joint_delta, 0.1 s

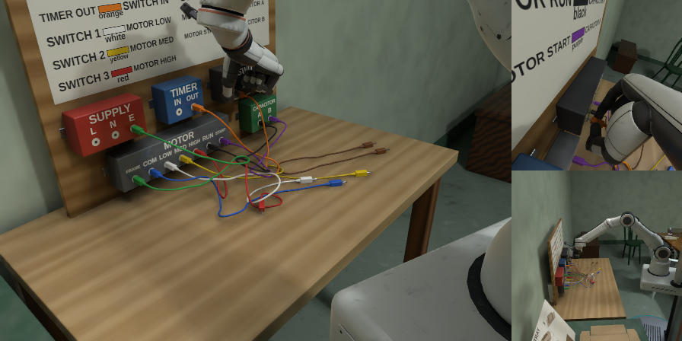R joints -6 44 81 -69 46 113, 843 -25 153, 35 10 -93, 33 -95 2, 0, tips 25 52 154, 26 79 156, 9 65 89, -14 61 79, -32 59 72. Torso joints 576. Base. Camera -73 384 497, 79 -38 -48, -45 -89 -4

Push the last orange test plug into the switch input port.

R500501498500501500501t503517492i504483490m500500500r500500500l501500500 B500500500
